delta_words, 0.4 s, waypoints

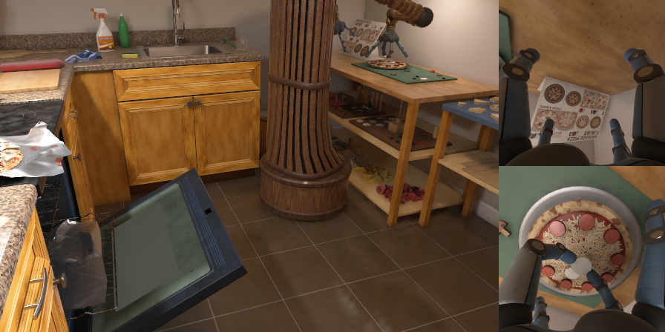R 945 481 2768, -1 100 -1, -3 1 100, 34, tips 0 -27 163, 136 0 165, 0 26 163, -140 0 163. L 667 407 3018, 36 81 47, -91 41 -2, 195, tips 0 110 179, 110 0 179, 0 -110 179, -110 0 179. Base. Camera 1353, 0 43 90, 100 0 0

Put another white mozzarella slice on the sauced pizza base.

R left 18 down 33 away 41 ccw 1 tipright 2 close 4t500501499i500500500m500498499r499500499 L right 0 tipaway 0 B500500500
